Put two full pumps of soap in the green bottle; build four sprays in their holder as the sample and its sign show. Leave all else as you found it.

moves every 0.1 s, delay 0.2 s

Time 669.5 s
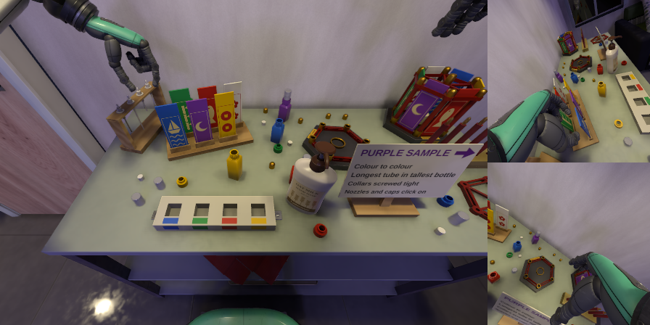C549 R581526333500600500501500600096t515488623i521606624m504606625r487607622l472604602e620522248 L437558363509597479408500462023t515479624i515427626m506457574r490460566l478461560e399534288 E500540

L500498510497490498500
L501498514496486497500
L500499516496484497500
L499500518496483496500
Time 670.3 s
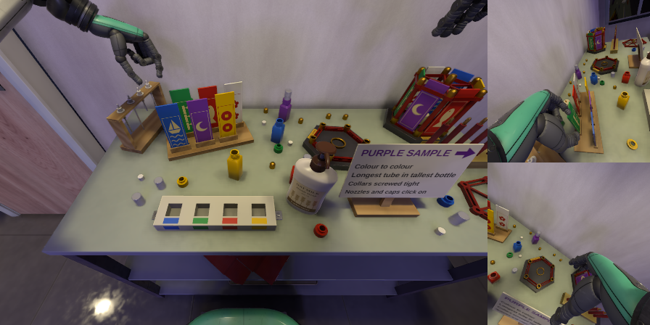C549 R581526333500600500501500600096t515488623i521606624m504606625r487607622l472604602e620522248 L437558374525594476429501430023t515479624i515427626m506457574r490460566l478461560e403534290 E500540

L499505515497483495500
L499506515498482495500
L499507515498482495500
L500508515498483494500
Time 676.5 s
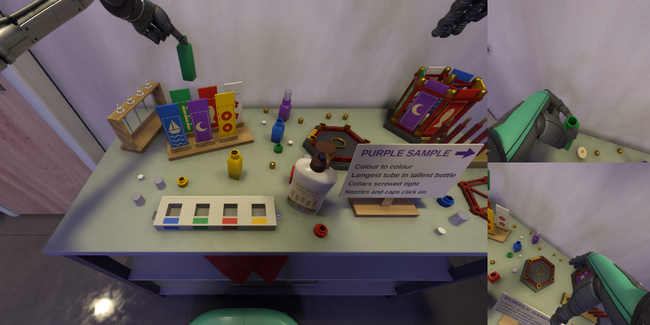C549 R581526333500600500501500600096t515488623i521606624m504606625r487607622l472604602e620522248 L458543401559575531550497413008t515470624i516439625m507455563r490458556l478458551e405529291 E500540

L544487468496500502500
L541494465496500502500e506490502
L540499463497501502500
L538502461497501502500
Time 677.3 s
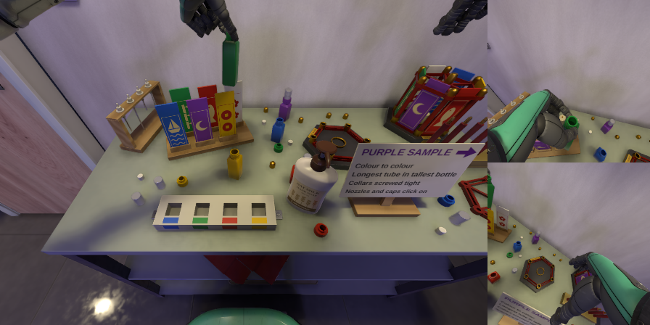C549 R581526333500600500501500600096t515488623i521606624m504606625r487607622l472604602e620522248 L493537371554581525551492414008t515470624i516439625m507455563r490458556l478458551e411523293 E500540

L523525458496500502500
L519532459496500502500
L517535463497501502500
L513541471497501502500e504514503
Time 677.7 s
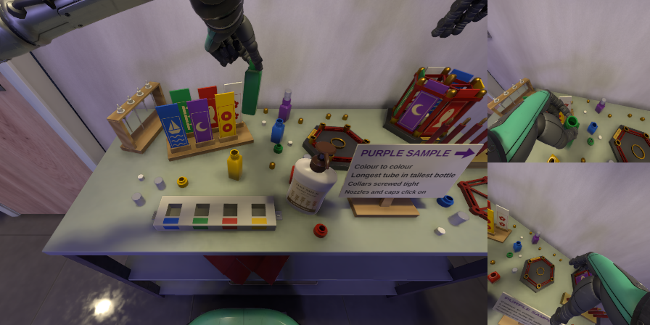C549 R581526333500600500501500600096t515488623i521606624m504606625r487607622l472604602e620522248 L504547353551583521551490415008t515470624i516439625m507455563r490458556l478458551e413525295 E500540

L509545480e503515502
L505539490498500501500t503483495r500499499e501514501
L501529496e500511500
L500516499
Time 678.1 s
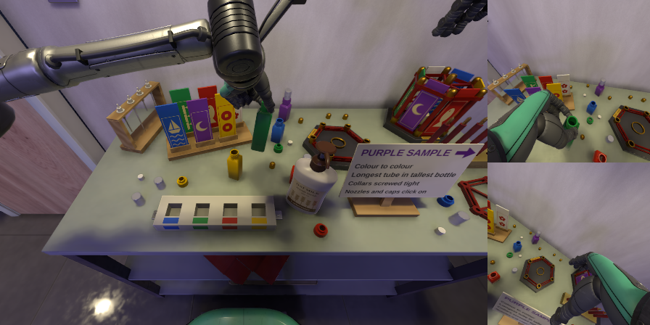C549 R581526333500600500501500600096t515488623i521606624m504606625r487607622l472604602e620522248 L508565342550585518551488415008t515470624i516439625m507455563r490458556l478458551e414531295 E500540

L500505500
L500500500
hold
B499500500
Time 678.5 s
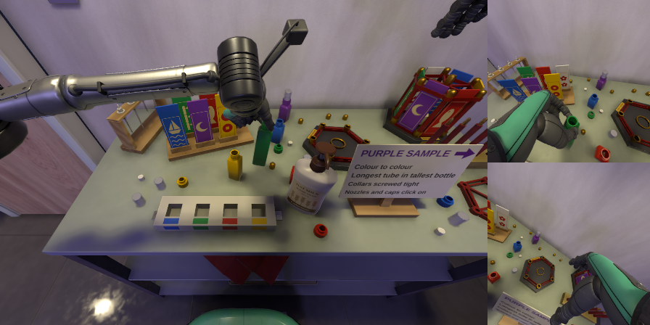C549 R581526333500600500501500600096t515488623i521606624m504606625r487607622l472604602e620522248 L509571342549585517551488415008t516470624i516439625m507455563r490457556l478458551e414533295 E500540

B490500500
B475501500
B461502500
B454503500
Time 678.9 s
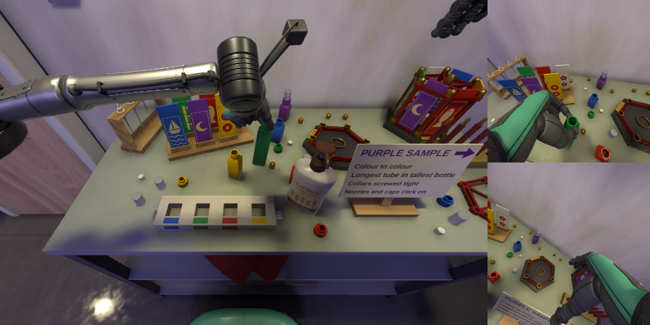C550 R581527333500600499501501600096t515488623i521606624m504606625r487607622l472604602e620522244 L508572341549585516551487415008t516470624i516439625m507455563r490457556l478458551e414533292 E500540

B456503500
B467502500
B485500500
hold
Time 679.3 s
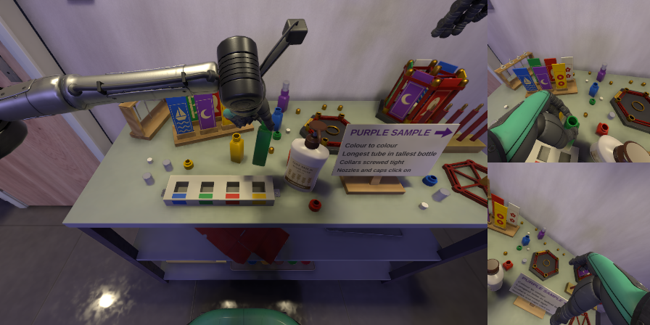C549 R581526333500600501501499600096t515488623i521606624m504606625r487607622l472604602e620523249 L509570342549585518551488415008t516470624i516439625m507455563r490457556l478458551e414534296 E500540

hold
hold
hold
hold
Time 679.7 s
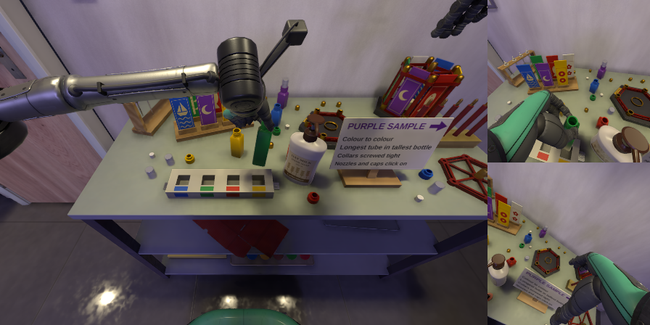C550 R581527333500600499501501600096t515488623i521606624m504606625r487607622l472604602e620522247 L508572341549586517551487415008t516470624i516439625m507455563r490457556l478458551e414533294 E500540

hold
hold
hold
hold
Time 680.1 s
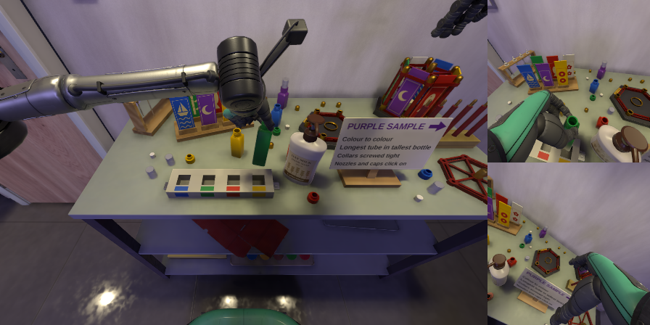C549 R581526333500600500501500600096t515488623i521606624m504606625r487607622l472604602e620522248 L508571342549585517551488415008t516470624i516439625m507455563r490457556l478458551e414533296 E500540

hold
Rt515509502i501506498m500502500
Rt545536498i502518491m500514497r499507498l499501499
Rt559566481i504527484m500523494r498516493l497504498
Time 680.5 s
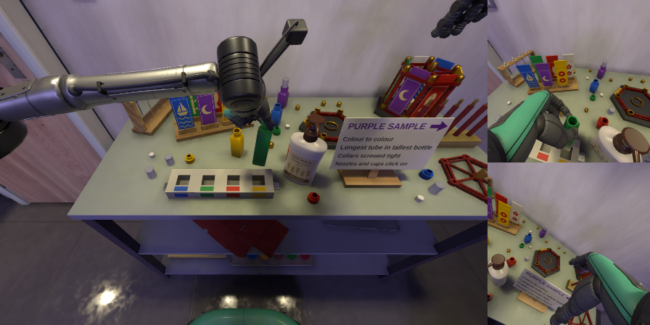C549 R581526333500600500501500600096t515488623i521606624m504606625r487607622l472604602e620522248 L508571342549585517551488415008t516470624i516439625m507455563r490457556l478458551e414533295 E500540

Rt542587461i505531477m500535485r496531482l493511492
Rt503583453i503520483m500530483r496525485l489519483
Rt480555467r497520484l492513488
Rt481525486m501509492r499509491
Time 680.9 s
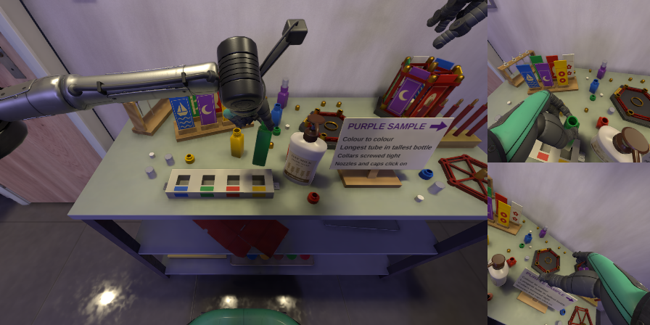C549 R581526333500600500501500600058t581563598i526636605m504637616r485630611l467611598e620522248 L508571341549585517551488415008t516470624i516439625m507455563r490457556l478458551e414533295 E500540

Rt490505499i497494506m500498502l498502497
Rt496489508i492465524m499465519r500484511l499496503
Rt490474513i491431528m500415509r503431519l504464515
Rt480461509i494422517m502405473r507402487l512430499
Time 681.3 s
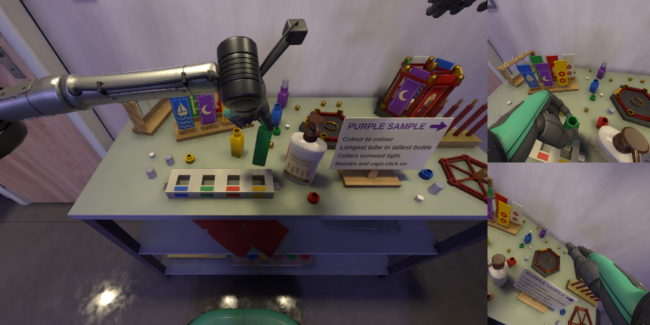C549 R581526333500600500501500600027t559601577i524637604m504647608r483643599l462618591e620522248 L508571342549585517551488415008t516470624i516439625m507455563r490457556l478458551e414533295 E500540

Rt468455497i499440502m503433453r507419454l516428468
Rr505463450l509457455
Rt484480495m501495486l505488470
Rt495494497i500497499m500498493r500500492l503500491
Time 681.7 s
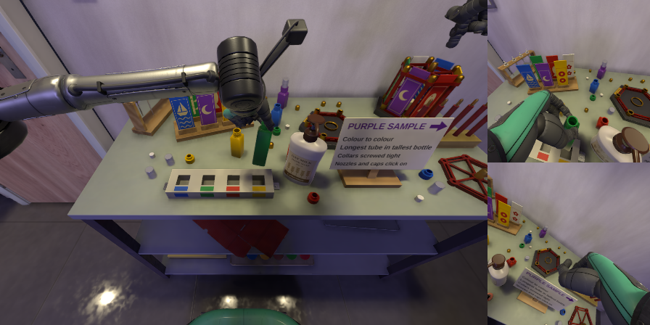C549 R581526333500600500501500600000t533558586i517555626m506546585r490541581l473541581e620522248 L508571342549585517551488415008t516470624i516439625m507455563r490457556l478458551e414533295 E500540

R499500500t499498499i500498499l501501496 L501500499
R494502501501495500500t498498498m500500497r500500499 L507501492
R488505501503490500500i500498500m500500499 L516503482
R484508502504486501500t498499499i500497499 L524506474
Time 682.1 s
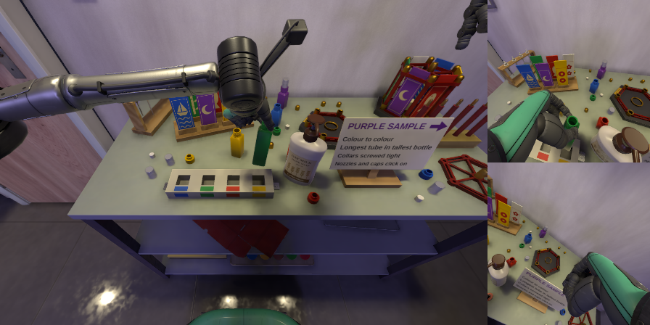C549 R580526333500600500500500600000t524546582i517548624m506543575r490540566l478538561e620522248 L509571341549585517551488415008t516470624i516439625m507455563r490457556l478458551e415533296 E500540

R481510502504483501500 L529507469
R479511503504482501500i500500501 L531507467e529501508
R478511503504482502500i500501500 L529507468e530500506
R477511503505482502500i500502501 L524505474499501500500e525501504
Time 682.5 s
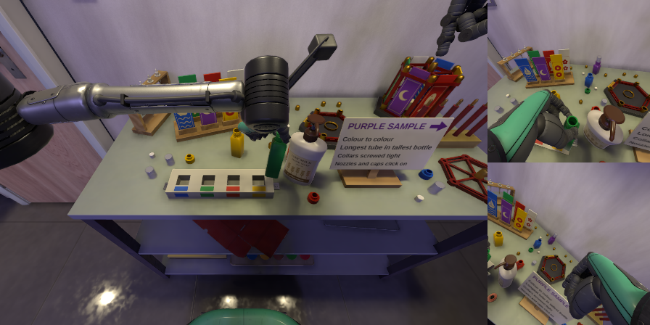C549 R573530334499600505478495597000t521544580i518546624m506543574r490540566l478539560e621524247 L519574330549585517551488415008t516470624i516439625m507455563r490457556l478458551e425535299 E500540

R478510503505481502500 L518503481
R478511503504481503500i500502501 L509503490
R478510503504482503500
R478511503504482503500 L500500500
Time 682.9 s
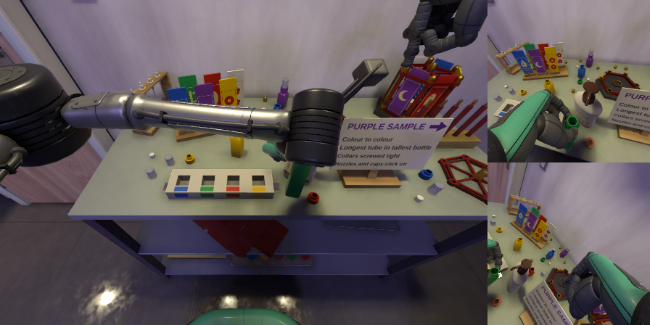C549 R563535336494599510452488587000t521544580i518547624m506543574r490540566l478539560e621526248 L529576319549585516550487414008t516470624i516439625m507455563r490457556l478458551e434535300 E500540

R478511503504482503500
R479511504503482503500
R479511504503481503500
R478511504503481504500
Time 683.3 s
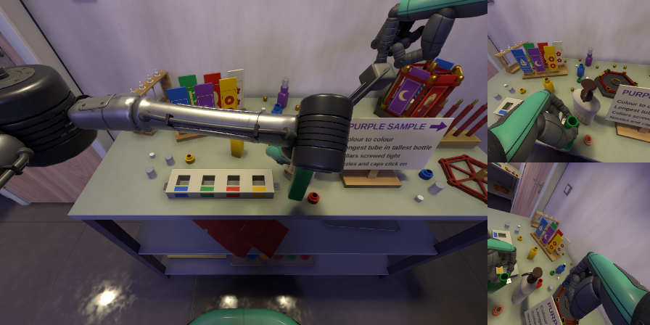C549 R553540337487598513432481571000t521544580i518548625m506543574r490540566l478539560e620528251 L529576319549585516550487414008t516470624i516439625m507455563r490457556l478458551e434535300 E500540

R478511503503482504500
R479511503503482504500e494503514
R480513503503483504500e493503515
R485517503502488503500
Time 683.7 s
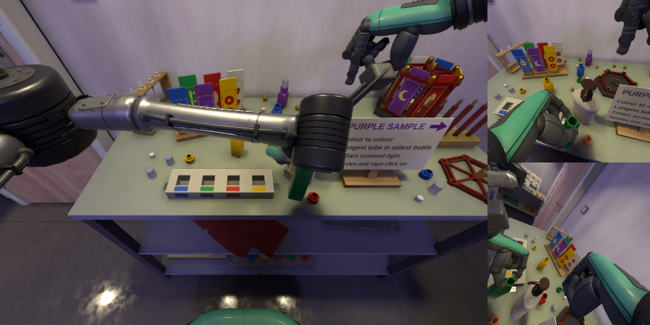C549 R544545339478597512416475548000t521544580i518548625m506543574r490540566l478539560e617529257 L529576319549585516550487414008t516470624i516439625m507455563r490457556l478458551e434535300 E500540

R492521501500493502500
R497514500500497501500 Lt501482495
hold
hold
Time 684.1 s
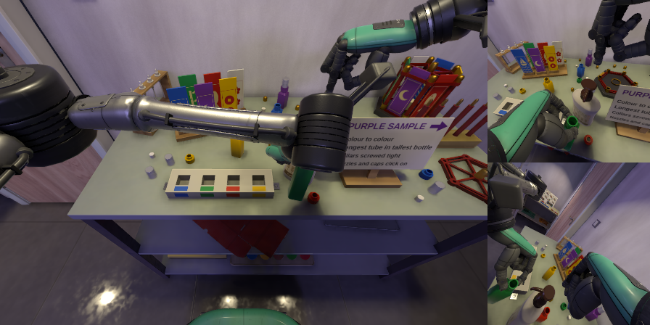C549 R538552340472596510411471534000t521544580i518548625m506543574r490540566l478539560e616532260 L529576319549585516550487414008t516470624i516439625m507455563r490457556l478458551e434535300 E500540

hold
R500500500
R499503499 L501499503
R498509498 L504499508
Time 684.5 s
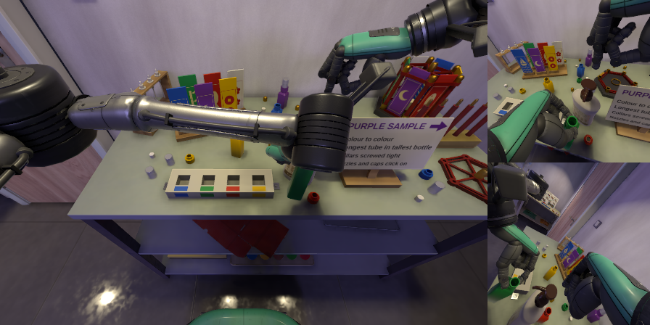C549 R538552340472596510411471534000t521544580i518548625m506543574r490540566l478539560e616532260 L529576319549585516550487414008t515470624i516439626m507455563r490457556l478458551e434535300 E500540

R497513497 L506499512
R497514497 L507499513
R497511498 L507499514
L506499514
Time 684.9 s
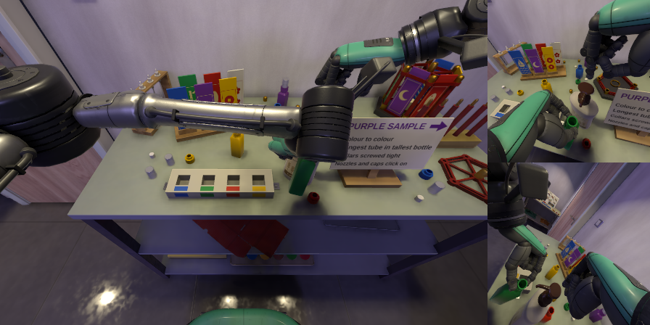C549 R537556339472596510411471534000t521544580i518548625m506543574r490540566l478539560e616533259 L531576323549586516550487414008t515470624i516439626m507455563r490457556l478458551e435535300 E500540

L505499511
hold
hold
hold
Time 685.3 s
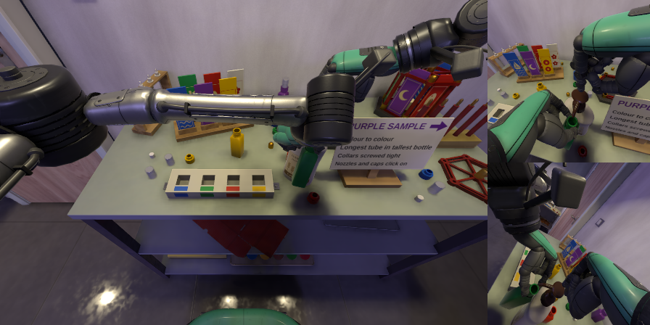C549 R537559339472596510411471534000t521544580i518548625m506543574r490540566l478539560e616534259 L533576328549586516550487414008t515470624i516439626m507455563r490457556l478458551e437536300 E500540

hold
hold
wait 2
R500505499
R500511499
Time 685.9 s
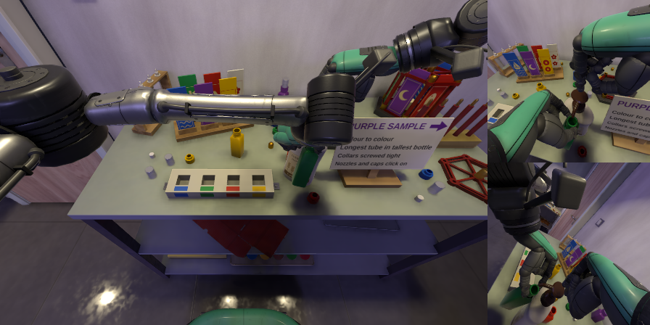C549 R537558339472596510411471534000t521544580i518548625m506543574r490540566l478539560e616534259 L533576328549585516550487414008t515470624i516439626m507455563r490457556l478458551e437536300 E500540

R500513500
R501513500
R501513500
R500515499
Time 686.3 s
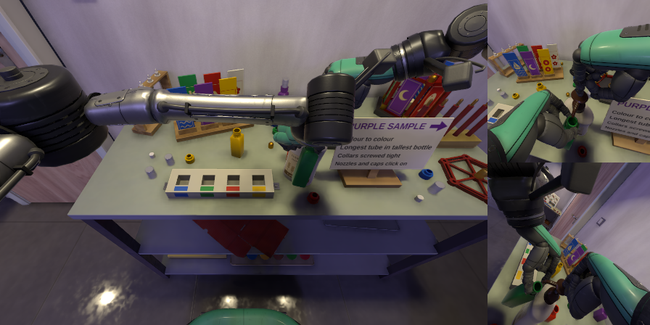C549 R537563339472595510411470534000t521544580i518548625m506543574r490540566l478539560e617535258 L533576328549585516550487414008t515470624i516439626m507455563r490457556l478458551e437536300 E500540

R500517500i499500500
R500518500
R501516500
Lt503482494
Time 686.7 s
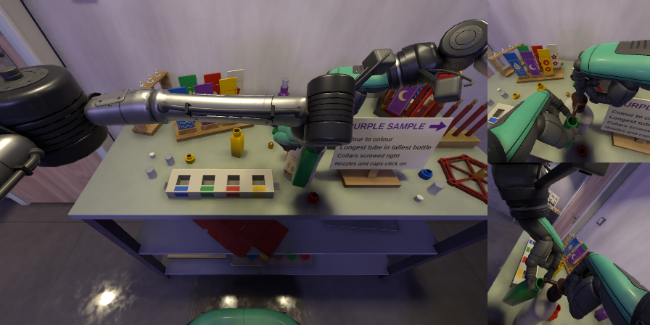C549 R537566339471595511411469534000t521544580i517548624m506543574r490540566l478539560e617536258 L533576328549585516550487414008t515470624i516439626m507455563r490457556l478458551e437536301 E500540

Ri500499500
hold
hold
L500500502
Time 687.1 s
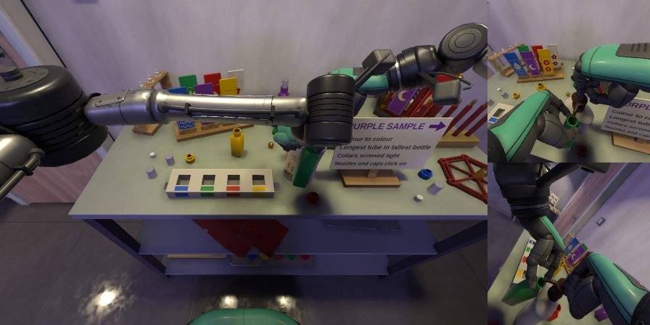C549 R537566339471595512411469534000t521544580i517549625m506543574r490540566l478539560e617536258 L533576328549585516550487414008t516470624i516438626m507455563r490457556l478458551e438536301 E500540

hold
Ri500498499
hold
hold
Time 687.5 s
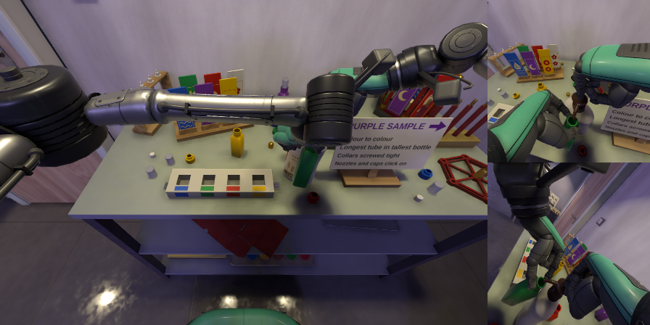C549 R537566339471595512411469534000t521544580i517549625m506543574r490540566l478539560e617536258 L533576328549585516550487414008t516470624i516438626m507455563r490457556l478458551e437536301 E500540

R500514501i500499500
Ri499500500
Ri500499500
R500511501i500498499
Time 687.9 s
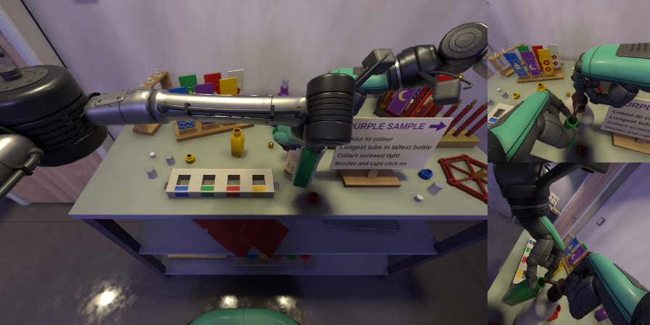C549 R537566339471595512411469534000t521544580i517548625m506543574r490540566l478539560e617536258 L533575328549585516550487414008t516470624i516438626m507455563r490457556l478458551e437536301 E500540

R500505501498499498500
R499500502498499497500
R499496502i500496499e498494504
R500496501499500498500
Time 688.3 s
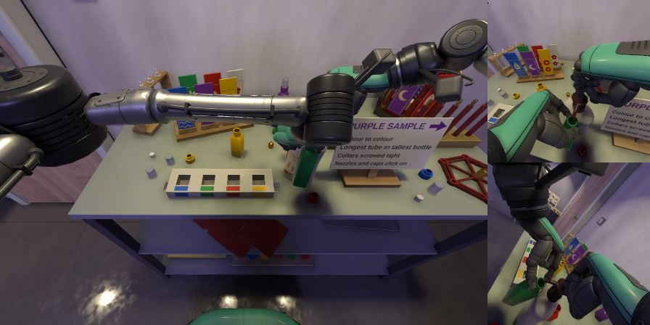C549 R537565339472596510410470533000t521544580i517548624m506543574r490540566l478539560e617536259 L533575328549585516550487414008t516470624i516438626m507455563r490457556l478458551e437536300 E500540

R501499501i500497499
Ri500498499
Ri500499500
hold
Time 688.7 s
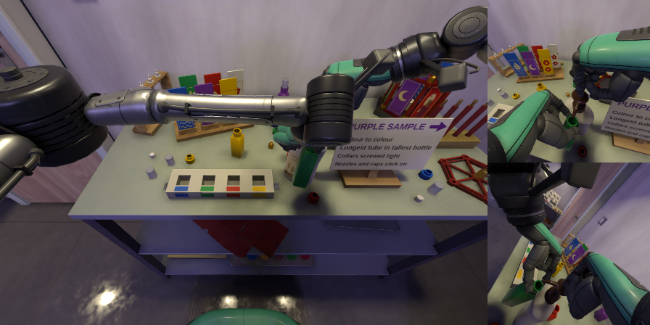C549 R537563339473596509410472533000t521544580i517547624m506543574r490540566l478539560e616534259 L533576328549585516550487414008t516470624i516438626m507455563r490457556l478458551e437536300 E500540

Ri500497499
Ri500499499
Ri500499500
hold
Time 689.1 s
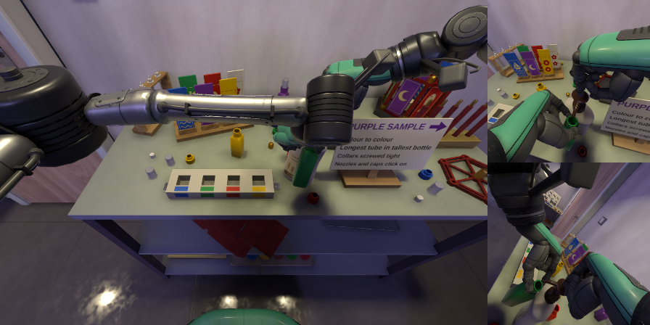C549 R537563339473596509410472533000t521544580i517547624m506543574r490540566l478539560e616534260 L533576328549585516550487414008t516470624i516438626m507455563r490457556l478458551e437536300 E500540

Ri500501500
Ri500499500
R501498500
R501492499500501501500i500501500
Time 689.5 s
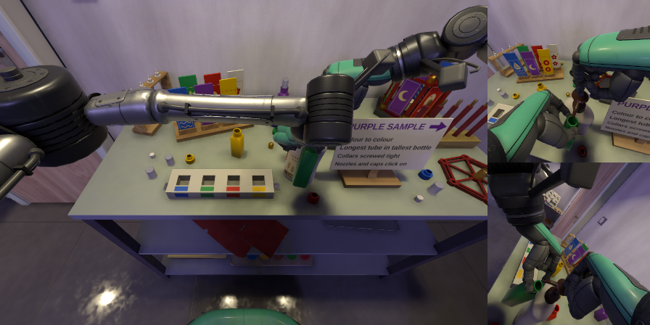C549 R537563339473596509410472533000t521544580i517548624m506543574r490540566l478539560e616534260 L533576328549585516550487414008t516470624i516438626m507455563r490457556l478458551e437536300 E500540

R501490500i500499500
Ri500501500
Ri500499500
Ri500501500
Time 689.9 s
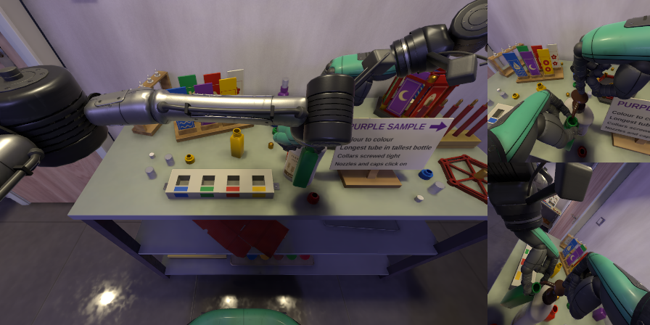C549 R537560339473596510411471534000t521544580i517547624m506543574r490540566l478539560e616534259 L533576328549585516550487414008t516470624i516438626m507455563r490457556l478458551e437536300 E500540

Ri500500501
R500503499
R500507499
R500510499
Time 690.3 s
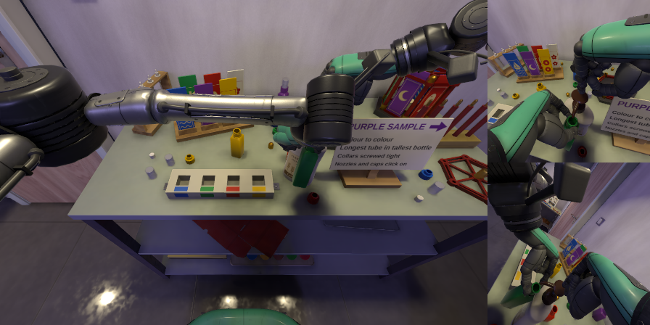C549 R537561339473596510411471534000t521544580i518547624m506543574r490540566l478539560e616534259 L533576328549585516550487414008t516470624i516438626m507455563r490457556l478458551e437536300 E500540

R499511500501500500500i500501501
R499511500
R500514500i499503501
R500516500i499502501
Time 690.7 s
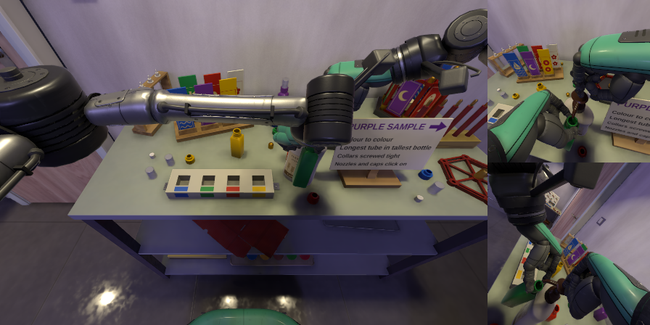C549 R537564339472595511411470534000t521544580i518546624m506543574r490540566l478539560e617535258 L533576328549585516550487414008t516470624i516438626m507455563r490457556l478458551e437536300 E500540

R500518500i499501500
R500516500i500499500
R500514500499499499500
hold
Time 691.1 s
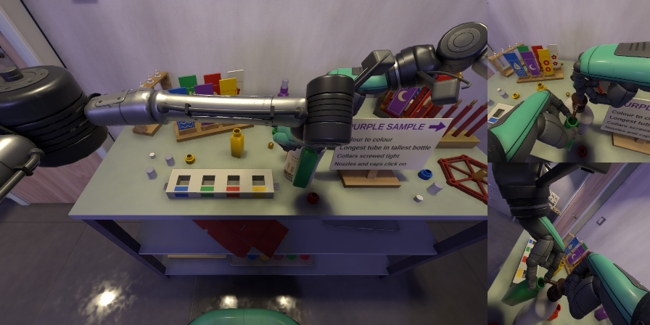C549 R537566339472595512411469534000t521544580i517546624m506543574r490540566l478539560e617536258 L533576328549585516550487414008t516470624i516438626m507455563r490457556l478458551e437536301 E500540

Ri499503501
Ri499504501
hold
hold
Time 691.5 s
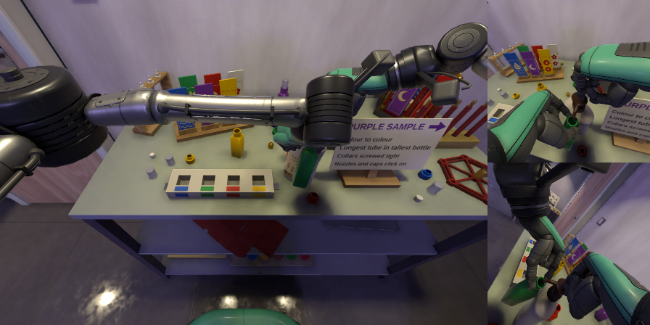C549 R537566339471595512411469533000t521544580i518546624m506543574r490540566l478539560e617536258 L533576328549585516550487414008t516470624i516438626m507455563r490457556l478458551e437536301 E500540

Ri499504501
hold
hold
hold
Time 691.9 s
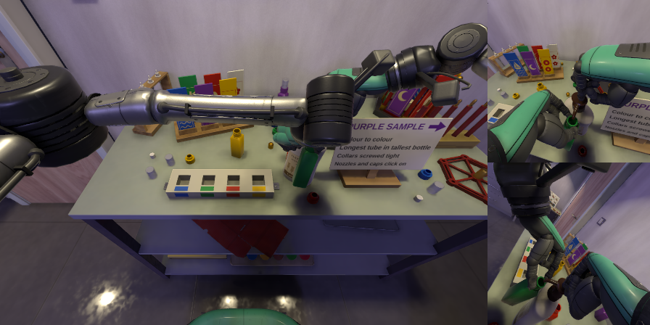C549 R537566339471595512411469533000t521544580i518546624m506543574r490540566l478539560e617536258 L533576328549585516550487414008t516470624i516438626m507455563r490457556l478458551e437536301 E500540

Ri499505502
Lt501483495
hold
R499509501i499505502
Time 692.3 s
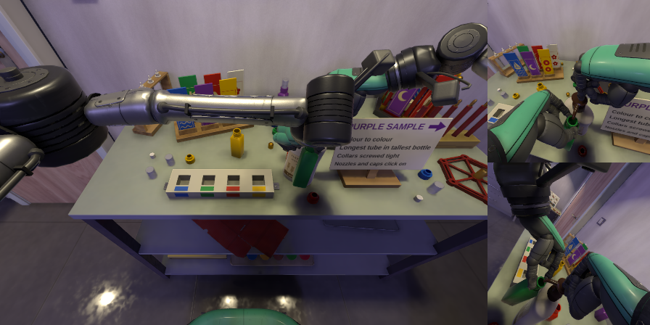C549 R537566339471595512411469533000t521544580i517546624m506543574r490540566l478539560e617536258 L533576328549585516550487414008t516470624i516438626m507455563r490457556l478458551e437536301 E500540

R499498501i499506502
R498486501
R498479501
R499475501500501499500e498490504
